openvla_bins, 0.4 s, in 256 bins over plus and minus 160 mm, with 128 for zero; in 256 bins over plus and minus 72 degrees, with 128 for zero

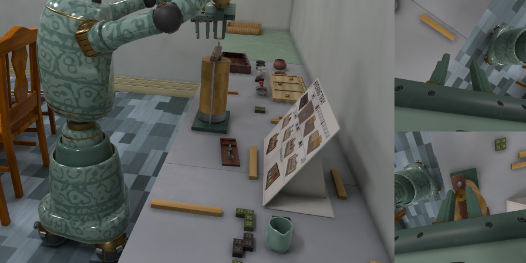R 87 -377 1396, -1 77 64, 99 11 -11, 20. L 28 -475 1776, 3 100 7, -98 5 -21, 38. Base. Camera 618, 4 -90 -44

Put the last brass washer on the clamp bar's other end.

128 128 130 128 128 128 0 128 128 128 128 128 128 89 128 128 128
